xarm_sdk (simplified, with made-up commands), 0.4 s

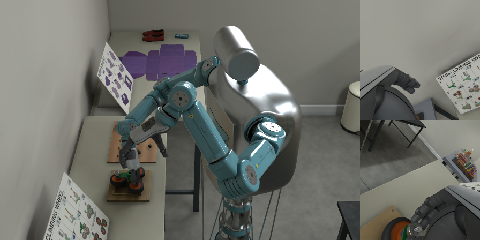R 410 -156 81, 0 -1 -100, 11 99 -1, 18, tips 14 30 124, 24 63 125, 6 63 124. L 464 328 593, 0 0 -100, -100 0 0, 96, tips 15 12 123, 21 -106 124, 4 -106 125. Base. Camera 668 1327 1437, -24 -78 -58, -96 29 0
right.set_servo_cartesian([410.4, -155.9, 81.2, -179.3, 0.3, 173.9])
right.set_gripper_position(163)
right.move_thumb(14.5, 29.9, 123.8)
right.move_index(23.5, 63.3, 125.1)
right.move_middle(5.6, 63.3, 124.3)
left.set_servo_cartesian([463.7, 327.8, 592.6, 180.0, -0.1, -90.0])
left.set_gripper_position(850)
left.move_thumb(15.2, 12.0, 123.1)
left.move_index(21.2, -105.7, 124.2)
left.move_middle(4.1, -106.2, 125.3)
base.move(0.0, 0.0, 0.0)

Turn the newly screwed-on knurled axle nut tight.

right.set_servo_cartesian([410.4, -154.2, 81.2, -179.9, 0.2, 124.5])
right.set_gripper_position(35)
right.move_thumb(17.0, 47.7, 117.7)
right.move_index(21.9, 53.7, 122.2)
right.move_middle(6.3, 56.0, 121.4)
left.set_servo_cartesian([464.1, 327.7, 592.5, 180.0, 0.0, -90.0])
base.move(0.0, -0.1, 0.0)
